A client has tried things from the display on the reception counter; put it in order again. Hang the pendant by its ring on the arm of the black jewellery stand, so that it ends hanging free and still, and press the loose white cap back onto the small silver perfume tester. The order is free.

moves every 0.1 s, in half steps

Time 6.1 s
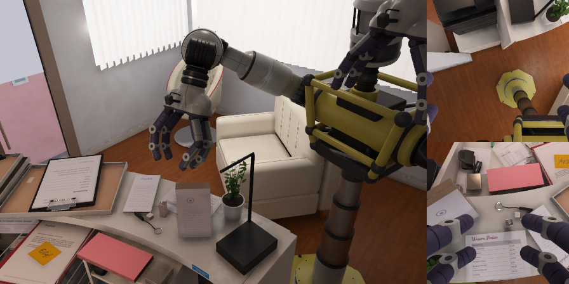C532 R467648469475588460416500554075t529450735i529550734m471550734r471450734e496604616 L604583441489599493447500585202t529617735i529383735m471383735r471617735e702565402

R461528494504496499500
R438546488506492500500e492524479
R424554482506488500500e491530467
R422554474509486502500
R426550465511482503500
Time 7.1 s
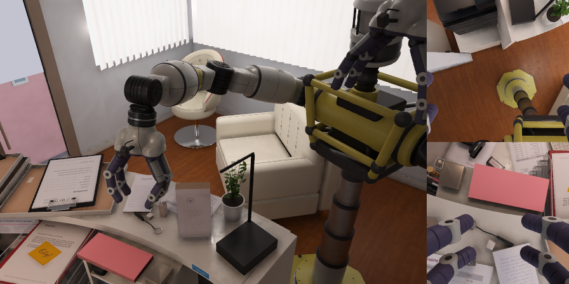C532 R436674451487596474403493522075t529450735i529550734m471550734r471450734e501621576 L604583441489599493447500585202t529617735i529383735m471383735r471617735e701564402

R490558457509490508500
R501556466505496509500
R507548479502500508500
R511534488
R510526493
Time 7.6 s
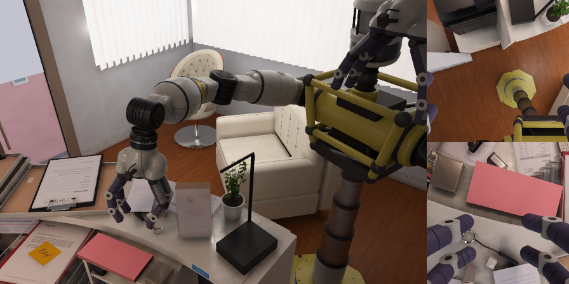C532 R437687445485596477402489518075t529450735i529550734m471550734r471450734e505628566 L604584441489599493447500585202t529617735i529383735m471383735r471617735e701564402

R507520496
R506514498
R504506499
R502500499
hold
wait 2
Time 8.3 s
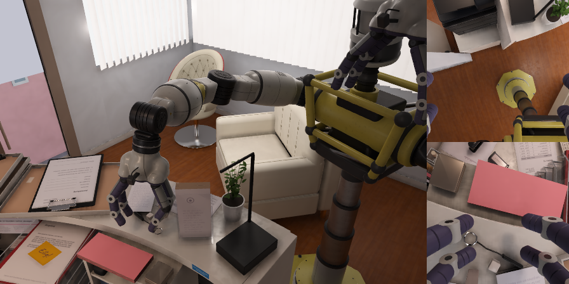C532 R438689445484596477402488518075t529450735i529550734m471550734r471450734e503629568 L604584441489599493447500585202t529617735i529383735m471383735r471617735e702565402

R500508492
R499516484
R502524477
R502524477
R500522485
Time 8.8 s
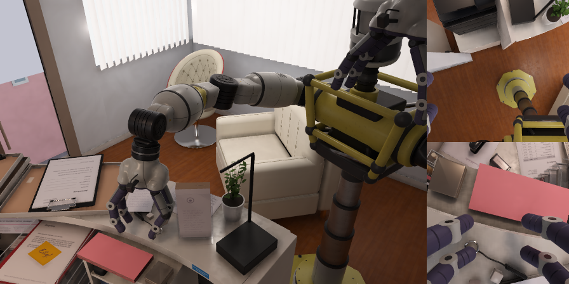C532 R438693441485596477402489518075t529450735i529550734m471550734r471450734e506632562 L604584441489599493447500585202t529617735i529383735m471383735r471617735e701564402

R500518494
R498512501
R498508501
hold
R496506501r500499501
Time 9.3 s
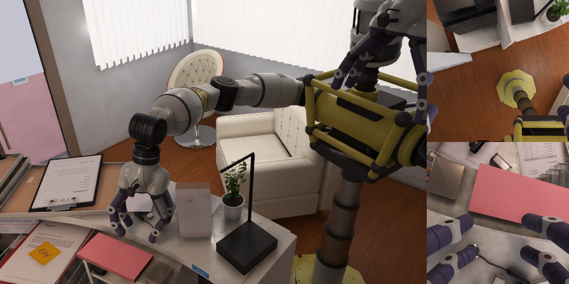C532 R438696440485596477402489518075t529450735i529550734m471550734r471450734e506633562 L604583441489599493447500585202t529617735i529383735m471383735r471617735e701564402

R491506505
R486506508
R479506512r500500501
R473506516501498502500
R469508517
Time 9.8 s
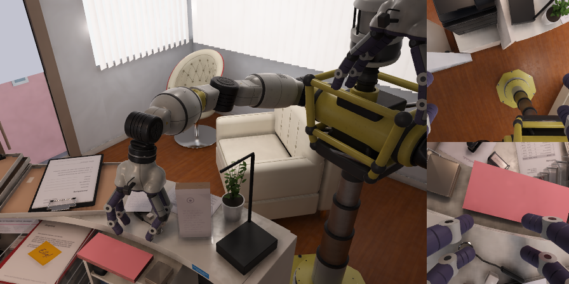C532 R435696442486596477402490518075t529450735i529550734m471550734r471448734e506634561 L604583441488599493447500585202t529617735i529383735m471383735r471617735e702565402

R471508516r500502501
R475506513
R479506512
R485508506r500503500
R488506503
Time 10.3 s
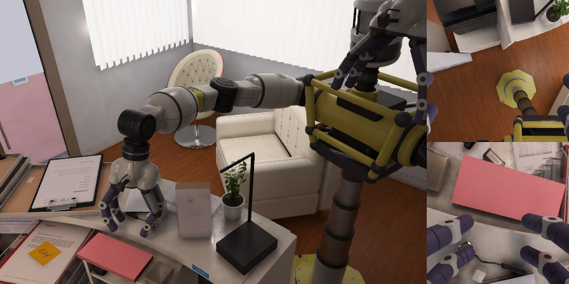C532 R430696445487596477402491518075t529450735i529550734m471550734r471448735e506634561 L604583441489599493447500585202t529617735i529383735m471383735r471617735e701565402

R494502502r500504500
R496496499
R496494499
Rr500501500
Rr500499500
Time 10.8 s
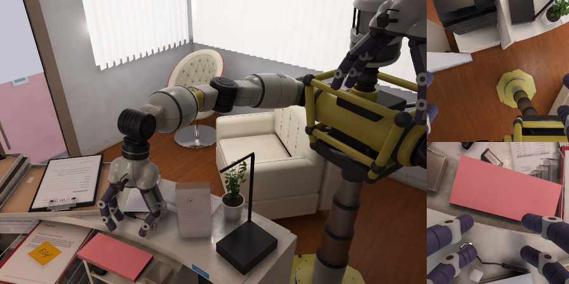C532 R429695446485596477402489517075t529450735i529550734m471550734r471451735e506634562 L604584441489599493447500585202t529617735i529383735m471383735r471617735e701565402

R500500500
R502500499500502500500t500505493i500494492m500494492r500506488
R517496495501502496500t500511485i500488480m500488480r500512476
R533492491501504489500t500512478i500488478m500487478r500511478
R540504487503504489500t500511484i500490486m500490486r500509489
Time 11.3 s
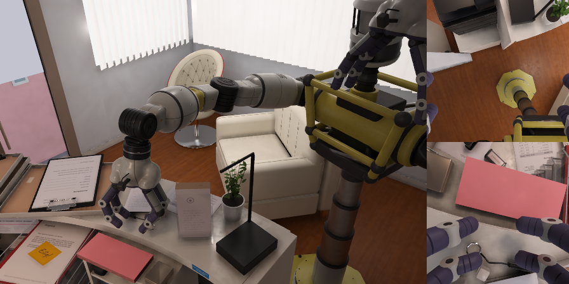C532 R433694444488597477402493519051t529461719i529537716m471537716r471464713e507634560 L604583441489599493447500585202t529617735i529383735m471383735r471617735e701564402

R536520488503504489500t500507492i500491495m500492495r500503497
R530528489504504491500i500497499m500497499r500506500
R521524494502504493500t500502499i500496499m500496499
R517516495501502496500t500500502m500498499r500501499
R510508497501500496500t500497503i500492497m500493497r500505497
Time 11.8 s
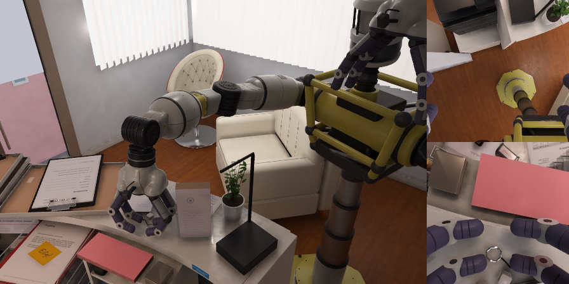C532 R440699442494598480403499522036t529468711i529530710m471530710r471470711e509636557 L604584441489599493447500585202t529617735i529383735m471383735r471617735e701565402

R504504499t500498500i500499500m500499500r500501500
Rt500505497i500499500m500499500r500502500
Rt500505498i500503502m500502502r500499502
Ri500502501r500499501
hold
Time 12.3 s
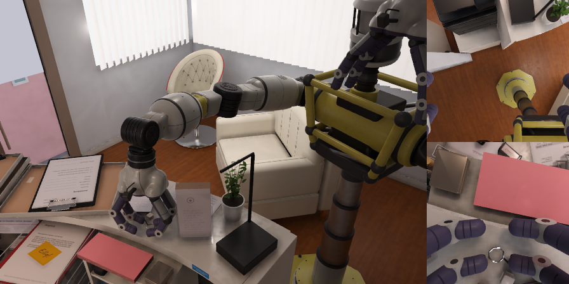C532 R441700442496598480402500522031t529471711i529528711m471528711r471472711e510637555 L604583441489599493447500585202t529617735i529383735m471383735r471617735e701565402

R501500496500498500500m500501500
R502500493502494499500
R504500491504492499500
R504500491504494501500
R502506493
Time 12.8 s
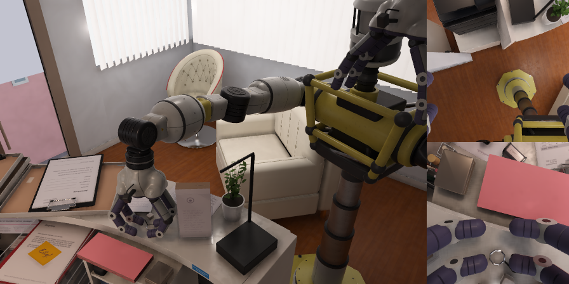C532 R442700440498598481402501517032t529471711i529529711m471529711r471471711e518638546 L604584441489599493447500585202t529617735i529383735m471383735r471617735e701564402

R500510500
R499512502
R498512501
R501512498
R501512498
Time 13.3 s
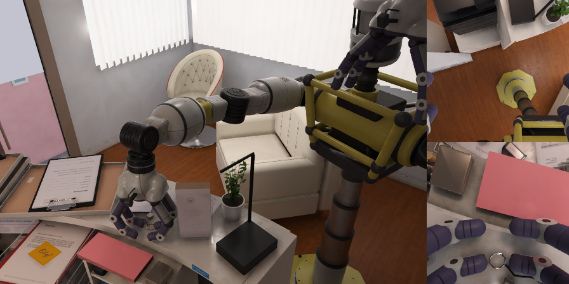C532 R442702440497598482402500518032t529471711i529529711m471529711r471471711e516639547 L604584441489599493447500585202t529617735i529383735m471383735r471617735e701565402

R498512501
R498512501
R500500500
hold
hold
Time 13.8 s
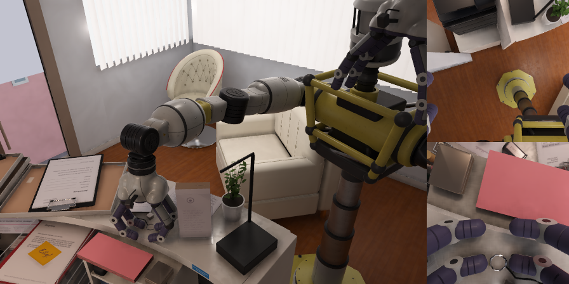C532 R442704440497598482402500517032t529471711i529529711m471529710r471471711e515640548 L604584441489599493447500585202t529617735i529383735m471383735r471617735e701565402

hold
hold
hold
hold
R499502498
hold
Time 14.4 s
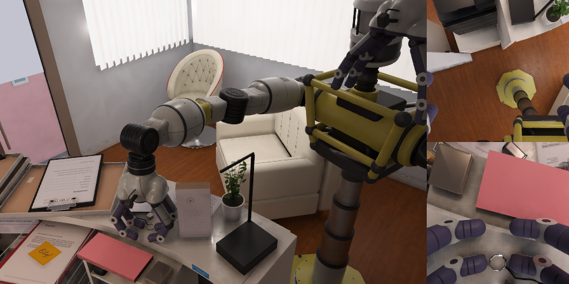C532 R442704440497598482402500517032t529471711i529529711m471529710r471471711e515640548 L604583441489599493447500585202t529617735i529383735m471383735r471617735e701565402

R499502498
hold
hold
Rt500505500i500495500m500495500r500505500
hold
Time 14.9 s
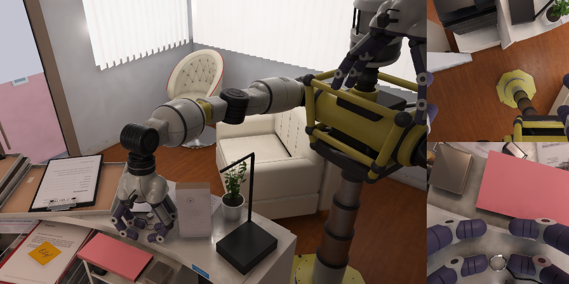C532 R442704440497598482402500517027t529474711i529526711m471526710r471474710e516640547 L604584441489599493447500585202t529617735i529383735m471383735r471617735e701565402

Rt500505500i500495500m500495500r500505500
Rt500503500i500495500m500495500r500505500
Rt500503500i500495500m500501500r500505500
Rt500503500
Rt500499499i500499499m500498499r500501499
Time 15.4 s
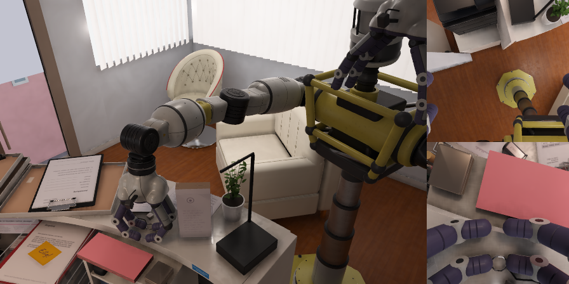C532 R442704440497598482402500517015t529479711i529519711m471524710r471480710e516640547 L604584441489599493447500585202t529617735i529383735m471383735r471617735e701565402

Rt500500498i500498498m500494498r500502498
Rt500502498i500495497m500491497r500505497
Rt500504498i500494497m500490496r500508496
hold
hold
hold
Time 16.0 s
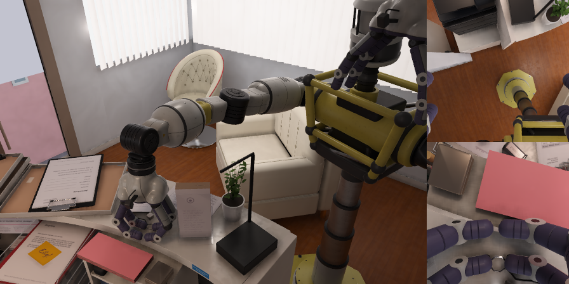C532 R442704440497598482402500517006t529482708i529514707m471522710r471479710e516640547 L604584441489599493447500585202t529617735i529383735m471383735r471617735e701565402

hold
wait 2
R498494501t500499500i500501500m500493497r500506497
R496486501498500501500i500499500m500492497r500508497
R495472504496500501500r500508496
R490460509495500504500t500501500i500499500m500492496
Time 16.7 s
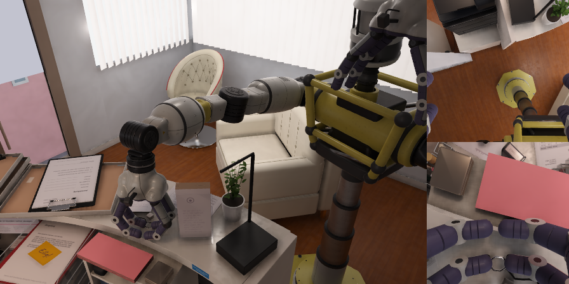C532 R441701440496598481402500517006t529481708i529513707m471522710r471479710e514639549 L604584441489599493447500585202t529617735i529383735m471383735r471617735e701565402

R480446516493500504500t500501500
R471436523493498504500
R463434529490498503500
R457440533490500503500
R452446536491500505500
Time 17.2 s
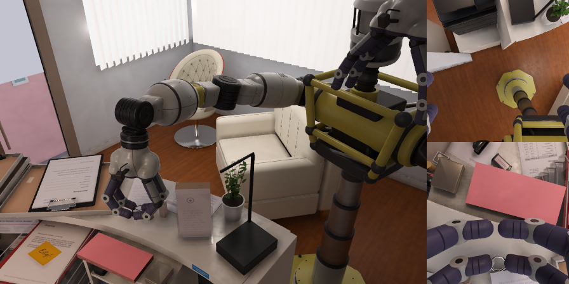C532 R433685446492596474402496517005t529482708i529513707m471522710r471479710e508630561 L604584441488599493447500585202t529617735i529383735m471383735r471617735e702565402

R453446532491500505500
R459438530491500505500
R469430523491500505500
R476426519493502504500
R485426513493500504500
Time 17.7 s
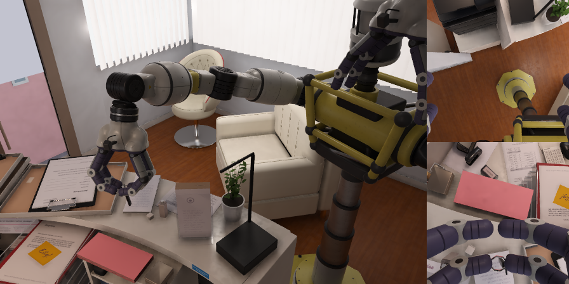C532 R423668453488594467402494518005t529482708i529513707m471522710r471479710e505623568 L604583441489599493447500585202t529617735i529383735m471383735r471617735e701565402

R491436507495500505500
R495450504497502505500
R498464501497500503500
R498478501
R498490501
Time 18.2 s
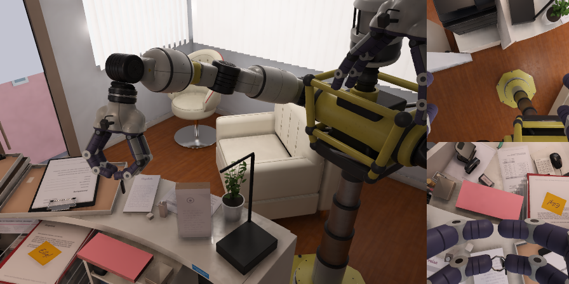C532 R421655454486592463402492518005t529482708i529513707m471522710r471479710e507618568 L604584441489599493447500585202t529617735i529383735m471383735r471617735e701565402

hold
hold
hold
hold
hold
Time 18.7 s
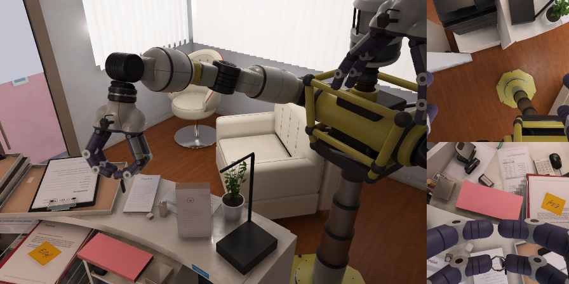C532 R421655454486592463402492518005t529482708i529513707m471522710r471479710e508618568 L604584441489599493447500585202t529617735i529383735m471383735r471617735e701565402

hold
hold
hold
hold
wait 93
R508494491496504501500
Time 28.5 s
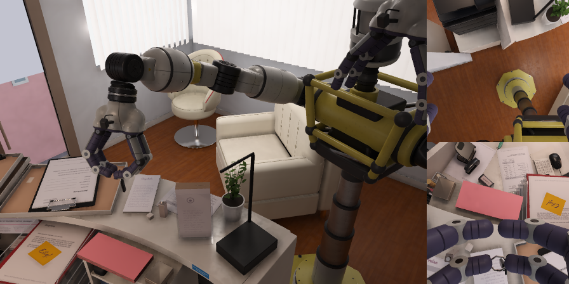C532 R421655454485592463402492518005t529482708i529513707m471522710r471479710e508618568 L604584441489599493447500585202t529617735i529383735m471383735r471617735e701565402

R519486480492508502500
R532476466486512502500
R543468454480516502500
R553462443475518501500
R559460436473520499500
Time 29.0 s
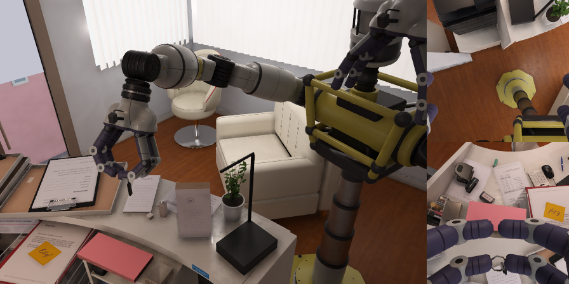C532 R430648444477586454406492532005t529482708i529513707m471522710r471479710e502615580 L604584441489599493447500585202t529617735i529383735m471383735r471617735e702565402

R562458432471522500500
R566456431470522502500e495476535
R566456433470522502500e501472527
R568458433470520502500t500499500i500501500m500493497r500507497
R571458434471518502500t500497501i500505502m500498499r500502499
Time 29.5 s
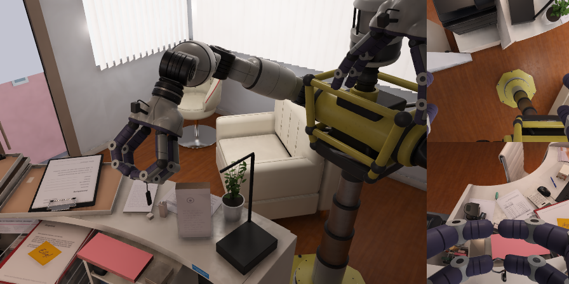C532 R445636425463572441415501553005t529482708i529513707m471520709r471480709e503608585 L604583441489599493447500585202t529617735i529383735m471383735r471617735e701564402

R576462437471520502500
R583464449473520501500t500498501
R593468463473518501500
R598472485474518503500
R598478501476518503500
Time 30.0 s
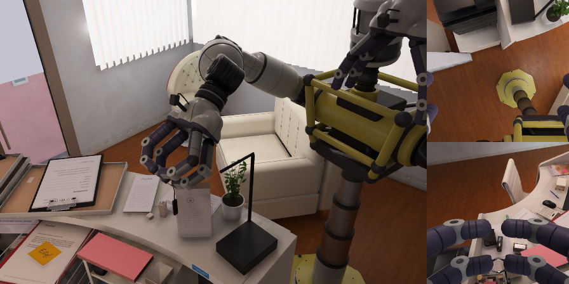C532 R468626413449555434427514567013t529479709i529517709m471521709r471480709e508598586 L604584441489599493447500585202t529617735i529383735m471383735r471617735e701565402

R594482511480516502500
R581486514484514501500e524462510
R568490512487512499500e522468504
R555492511491508498500e518478499
R544494508493506498500
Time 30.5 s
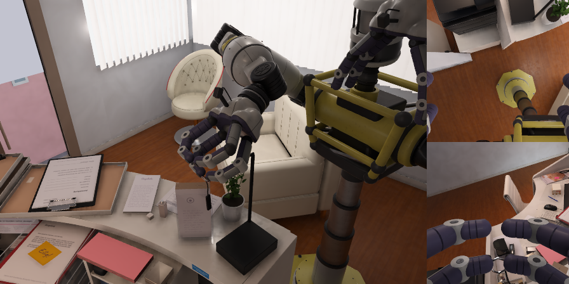C532 R487622416440544433436524573013t529479709i529517709m471521709r471480709e514588588 L604583441489599493447500585202t529617735i529383735m471383735r471617735e701565402

R533496507496506499500
R521496502498504501500
R515498500500502500500
R504500501
hold
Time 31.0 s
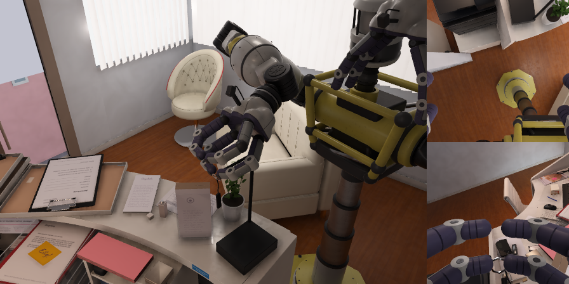C532 R494621418437541434439527574013t529479709i529517709m471521709r471480709e516586587 L604584441489599493447500585202t529617735i529383735m471383735r471617735e701565402

hold
R500500500
hold
hold
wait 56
R502496506
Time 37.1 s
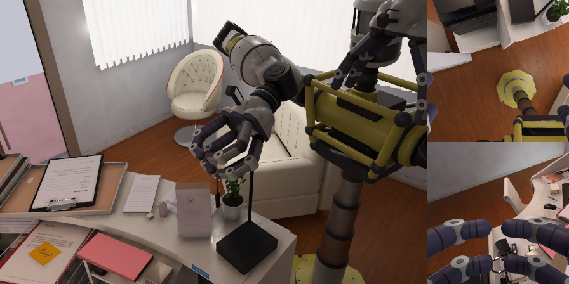C532 R494621418437541434439526574013t529479709i529517709m471521709r471480709e516587587 L604584441489599493447500585202t529617735i529383735m471383735r471617735e701565402

R503494512
R509492518
R514494521
R519496522
R521498521
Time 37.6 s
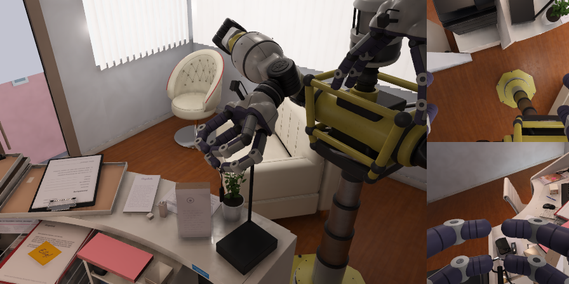C532 R497619423438541433438527574013t529479709i529517709m471521709r471480709e516585591 L604584441489599493447500585202t529617735i529383735m471383735r471617735e701565402

R520500519
R520500519
R519502517
R516504514e507488509
R511504509
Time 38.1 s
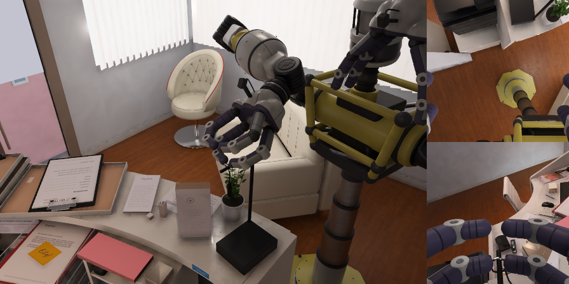C532 R502620428437541433439527574013t529479709i529517709m471521709r471480709e516583595 L604584441489599493447500585202t529617735i529383735m471383735r471617735e701565402

R506504507
hold
hold
hold
hold
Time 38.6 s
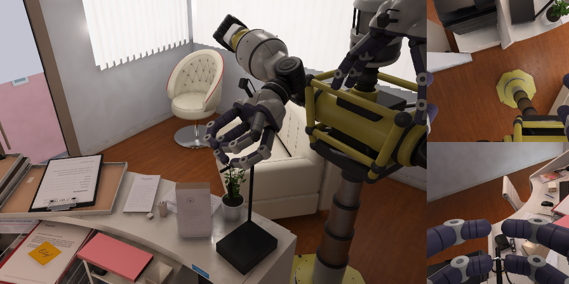C532 R503620428437541434439527574013t529479709i529517709m471521709r471480709e516582595 L604584441489599493447500585202t529617735i529383735m471383735r471617735e701565402

hold
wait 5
Rt500497501i500503501m500501500r500499500
Rt500492501i500510501m500507500r500492500
Rt500488502i500516502m500513501r500486501
Rt500489501i500514501m500513501r500487501
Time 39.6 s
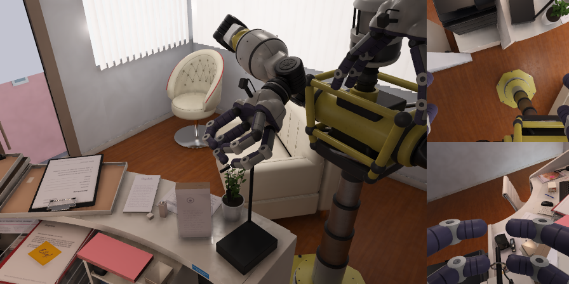C532 R503620428437541434439527574030t529471710i529527710m471527710r471473710e516582595 L604584441489599493447500585202t529617735i529383735m471383735r471617735e701565402

Rt500494501m500508501r500492501
hold
hold
Rt500500499
hold
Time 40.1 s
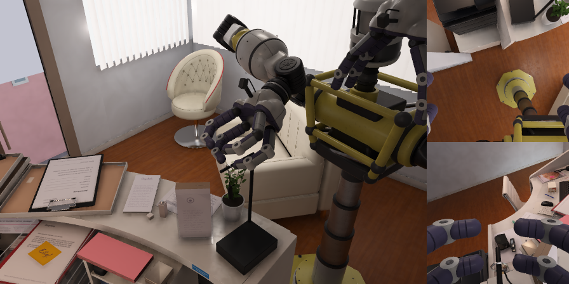C532 R503620428437541434439527574044t529465711i529535710m471535711r471465710e516582595 L604584441489599493447500585202t529617735i529383735m471383735r471617735e701565402

hold
hold
hold
hold
hold
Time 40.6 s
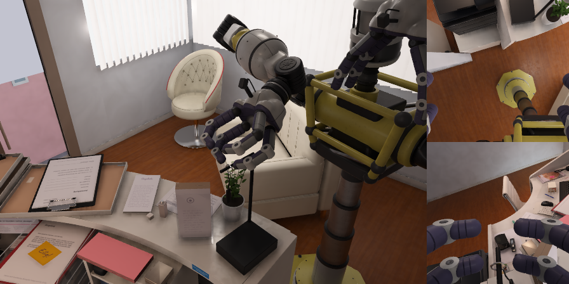C532 R503620428437541434439527574044t529465710i529535710m471535711r471465710e516582595 L604584441489599493447500585202t529617735i529383735m471383735r471617735e701565402

hold
hold
hold
hold
hold
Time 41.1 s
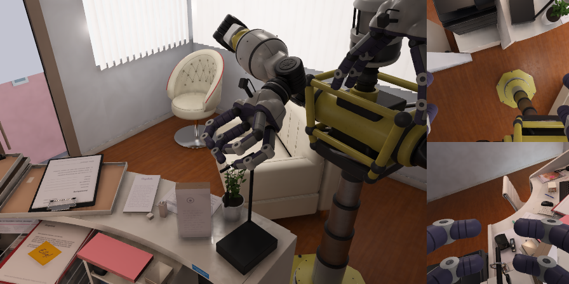C532 R503620428437541434439527574044t529465710i529535710m471535711r471465710e516582595 L604584441489599493447500585202t529617735i529383735m471383735r471617735e701565402

hold
hold
hold
hold
hold
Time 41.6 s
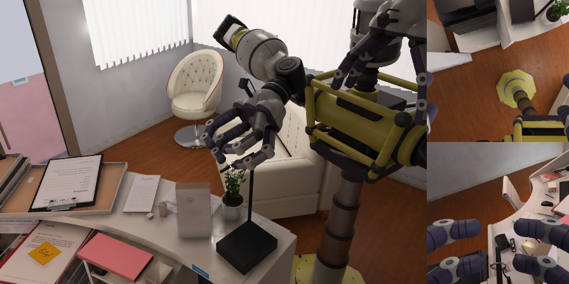C532 R503620428437541434439527574044t529465710i529535710m471535711r471465710e516582595 L604584441489599493447500585202t529617735i529383735m471383735r471617735e701565402

hold
hold
hold
hold
hold
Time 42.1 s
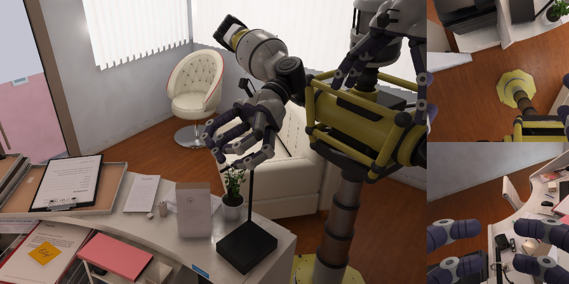C532 R503620428437541434439527574044t529465710i529535710m471535711r471465710e516582595 L604584441489599493447500585202t529617735i529383735m471383735r471617735e701565402

hold
hold
hold
hold
hold
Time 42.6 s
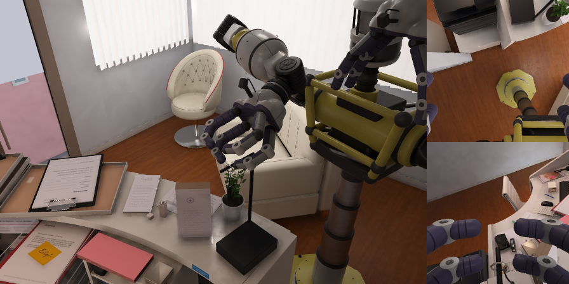C532 R503620428437541434439527574044t529465710i529535710m471535711r471465710e516582595 L604584441489599493447500585202t529617735i529383735m471383735r471617735e701565402

hold
hold
hold
hold
hold
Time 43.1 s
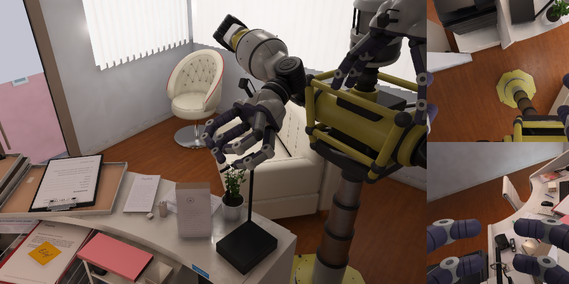C532 R503620428437541434439527574044t529465710i529535710m471535711r471465710e516582595 L604584441489599493447500585202t529617735i529383735m471383735r471617735e701565402

hold
hold
hold
hold
hold
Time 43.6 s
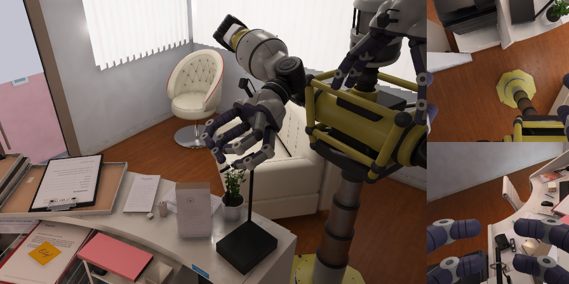C532 R503620428437541434439527574044t529465710i529535710m471535711r471465710e516582595 L604584441489599493447500585202t529617735i529383735m471383735r471617735e701565402

hold
hold
hold
hold
hold
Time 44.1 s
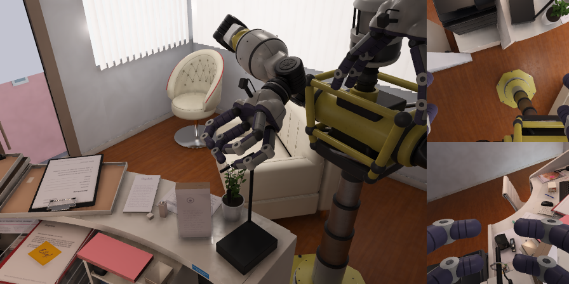C532 R503620428437541434439527574044t529465710i529535710m471535711r471465710e516582595 L604584441489599493447500585202t529617735i529383735m471383735r471617735e701565402

hold
hold
hold
hold
hold
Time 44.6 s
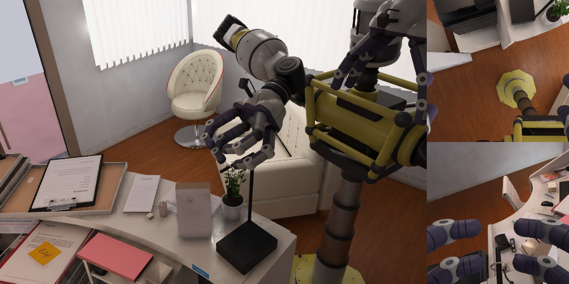C532 R503620428437541434439527574044t529465710i529535710m471535711r471465710e516582595 L604584441489599493447500585202t529617735i529383735m471383735r471617735e701565402

hold
hold
hold
hold
hold
